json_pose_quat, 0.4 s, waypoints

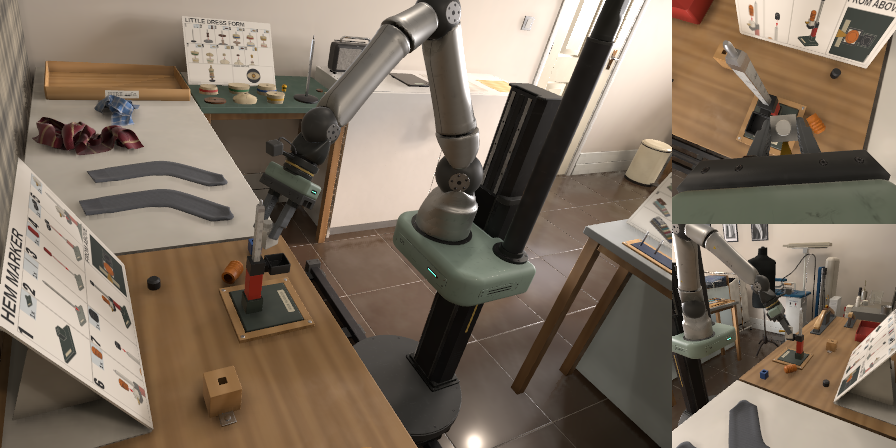R 564 66 968, 49 22 -84, 40 -91 0, 33. Camera 860 795 1471, -45 -73 -51, -89 44 16
{"arm": {"position": [0.564, 0.066, 0.968], "rotation": [0.057, -0.939, -0.199, -0.273], "gripper": 0.033}}

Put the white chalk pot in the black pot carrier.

{"arm": {"position": [0.554, 0.099, 0.972], "rotation": [0.010, -0.959, -0.039, -0.279], "gripper": 0.000}}
